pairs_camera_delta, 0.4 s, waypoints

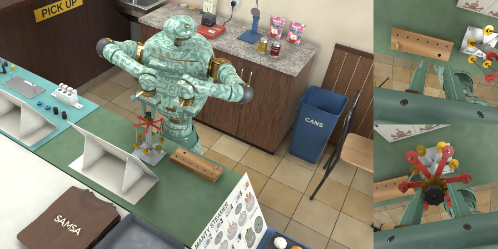R -183 -51 1760, -6 76 65, -83 -40 38, 42. L -7 -6 1682, -5 78 63, -84 -37 39, 28. Base. Camera 1356, 6 -77 -63

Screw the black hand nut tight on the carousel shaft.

R: position x=+0 y=+0 z=+0 rotation rx=+3.3 ry=-37.8 rz=-31.3 | L: position x=+0 y=+0 z=+0 | base forward=+0 left=+0 turn_left=+0.0
